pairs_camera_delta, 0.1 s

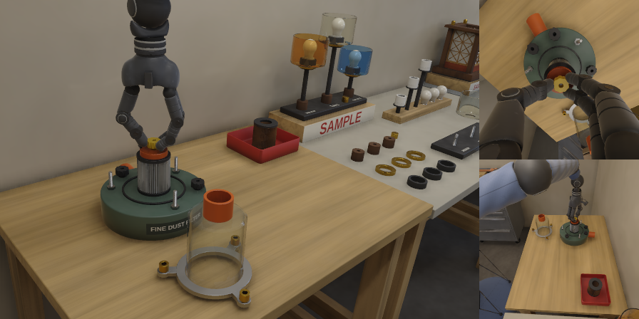R -182 -44 962, -6 90 42, 100 2 10, 16, tips 0 -19 176, 15 20 178, -15 19 177. Camera 1345, 7 -90 -43

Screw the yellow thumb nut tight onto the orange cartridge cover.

position x=+1 y=-1 z=+0 rotation rx=-0.7 ry=+8.1 rz=+3.8 grip=-15 thumb thumb_x=+0 thumb_y=+35 thumb_z=-19 index index_x=+0 index_y=-27 index_z=-12 middle middle_x=+0 middle_y=-26 middle_z=-12
